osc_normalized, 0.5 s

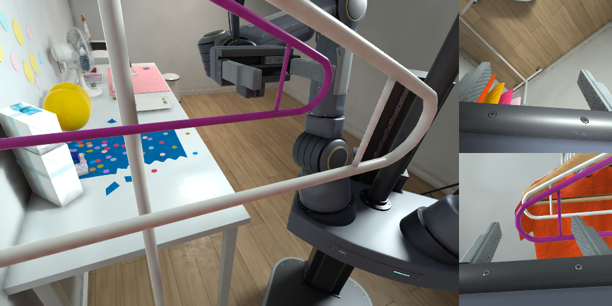R 379 -277 586, 70 70 13, 71 -70 0, 88. L 318 201 553, 0 0 -100, 0 100 0, 110. Camera 674 -239 667, -78 -28 -55, -37 92 7

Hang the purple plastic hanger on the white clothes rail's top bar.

[-0.442, 0.022, -0.037, 0.000, 0.000, 0.000, -1.00, -0.004, 0.002, 0.000, 0.000, 0.000, 0.000, -1.00]
